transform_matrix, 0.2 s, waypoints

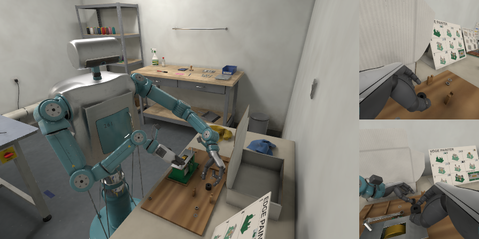R 480 68 131, 27 66 -70, 92 -38 0, 12, tips 15 28 124, 16 65 125, 7 45 63. L 617 101 58, -9 -70 -71, -99 13 0, 28, tips 15 -17 124, 15 -77 125, 6 -44 74. Base. Camera 907 -539 721, -52 73 -45, 82 57 -2
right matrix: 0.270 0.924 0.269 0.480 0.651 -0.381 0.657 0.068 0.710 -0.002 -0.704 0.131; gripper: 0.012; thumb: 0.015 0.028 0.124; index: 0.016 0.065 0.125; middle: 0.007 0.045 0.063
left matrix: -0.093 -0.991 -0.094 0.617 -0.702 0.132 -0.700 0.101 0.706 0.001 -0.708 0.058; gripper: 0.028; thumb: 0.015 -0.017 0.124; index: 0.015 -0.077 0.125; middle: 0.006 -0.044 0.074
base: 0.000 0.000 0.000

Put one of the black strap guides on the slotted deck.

right matrix: 0.270 0.924 0.270 0.480 0.651 -0.382 0.656 0.067 0.710 -0.002 -0.705 0.126; gripper: 0.000; thumb: 0.016 0.042 0.120; index: 0.017 0.051 0.122
left gripper: 0.029; thumb: 0.016 -0.016 0.124
